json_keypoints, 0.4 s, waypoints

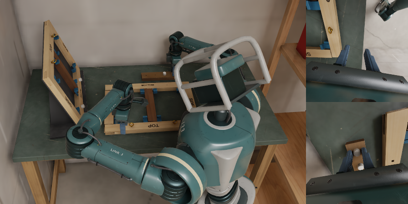R 508 -534 35, 0 0 -100, -67 74 0, 26. L 414 10 117, -1 0 -100, -49 87 1, 40. Base. Camera -212 761 1149, 40 -62 -67, -82 -57 4
{"right": {"points": [508.5, -533.4, 154.7, 523.3, -550.4, 34.6, 492.6, -516.7, 34.7]}, "left": {"points": [414.8, 9.6, 236.9, 399.4, 36.0, 117.0, 428.7, -16.4, 116.7]}, "base": [0.0, 0.0, 0.000]}

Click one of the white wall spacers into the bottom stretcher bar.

{"right": {"points": [508.3, -533.6, 154.5, 514.6, -541.0, 34.5, 501.1, -526.3, 34.5]}, "left": {"points": [414.8, 9.6, 236.9, 399.3, 36.0, 117.0, 428.6, -16.3, 116.7]}, "base": [0.1, -0.1, 0.000]}
